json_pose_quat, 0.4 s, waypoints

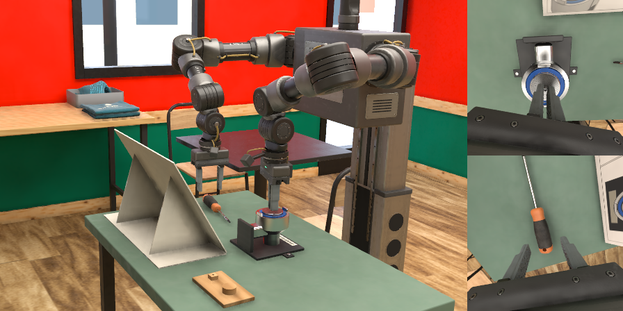R 446 -134 68, 0 0 -100, 100 -6 0, 56. L 418 217 115, 0 0 -100, -21 -98 0, 7. Base. Camera 1201 1531 642, -44 -86 -25, -90 44 2
{"right": {"position": [0.446, -0.134, 0.068], "rotation": [0.001, -0.726, -0.687, -0.002], "gripper": 0.056}, "left": {"position": [0.418, 0.217, 0.115], "rotation": [0.001, -0.994, 0.107, 0.002], "gripper": 0.007}, "base": [0.000, 0.000, 0.000]}

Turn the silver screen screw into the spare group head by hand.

{"left": {"position": [0.421, 0.217, 0.114], "rotation": [0.000, -0.814, 0.581, -0.002], "gripper": 0.000}}
